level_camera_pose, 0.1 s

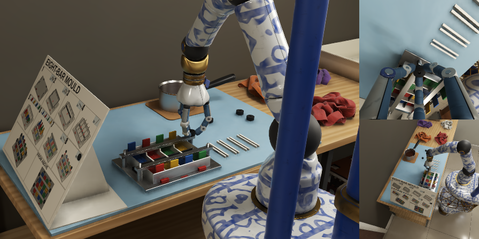R 57 626 1306, 0 100 1, 56 0 -83, 20, tips 0 -17 147, 15 9 147, -17 9 146. Base. Camera 701, 2 41 91, 100 -4 0
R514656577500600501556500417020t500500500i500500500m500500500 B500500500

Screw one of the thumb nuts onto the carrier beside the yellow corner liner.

R514656576500600501556500417005t500506498i492498497m506496497
